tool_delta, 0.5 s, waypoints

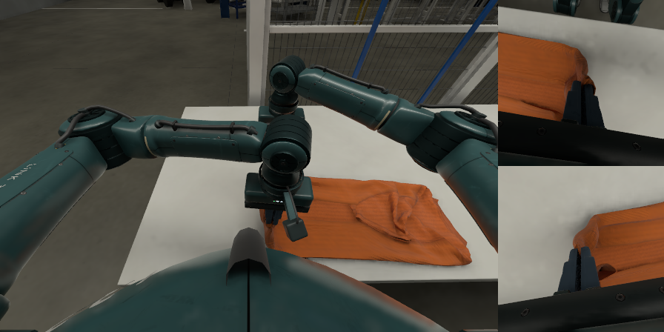R 78 381 415, -1 100 1, 100 1 -8, 3. L 49 379 192, 0 100 0, -100 0 9, 3. Base. Head 0 48. Camera 1337, 0 74 67, 100 0 0

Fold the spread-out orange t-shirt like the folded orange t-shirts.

R501503497500500500497 L501496497500501502497 B500500500 E500500
